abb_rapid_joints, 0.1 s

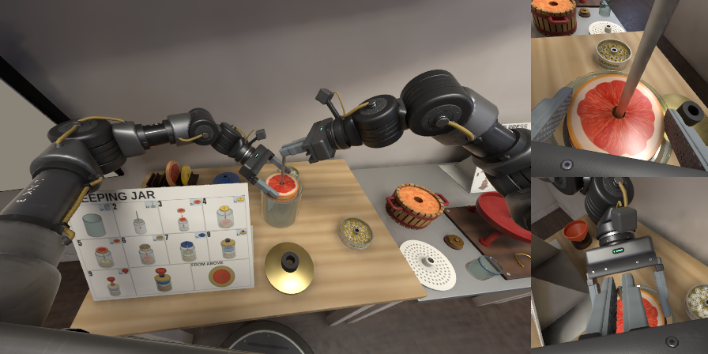R joints 86 33 -64 117 -59 -4 -77, 522 -11 288, 27 78 -56, 94 -33 -1, 8. L joints 87 27 -93 88 -38 38 -122, 525 -4 165, -29 -82 -50, -94 33 0, 97. Torso joints 701. Base. Head 5 45. Camera 132 7 579, 70 6 -71, 9 -100 0
T_ROB_R: MoveAbsJ [85.8,33.1,-63.6,117.2,-58.6,-4.4,-77.0], vmax, fine, tool0;
T_ROB_R: g_MoveTo 7.9;
T_ROB_L: MoveAbsJ [86.6,27.1,-93.4,88.2,-37.7,38.4,-121.8], vmax, fine, tool0;
T_ROB_L: g_MoveTo 96.8;
Set_torso [701.2];
Set_base [0.0,0.0,0.0];
Set_head [5.2,45.2];

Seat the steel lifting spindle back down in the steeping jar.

T_ROB_R: MoveAbsJ [85.8,33.1,-63.6,117.3,-58.6,-4.5,-77.0], vmax, fine, tool0;
T_ROB_R: g_MoveTo 0.0;
T_ROB_L: MoveAbsJ [86.6,27.1,-93.3,88.3,-37.7,38.3,-121.7], vmax, fine, tool0;
T_ROB_L: g_MoveTo 109.8;
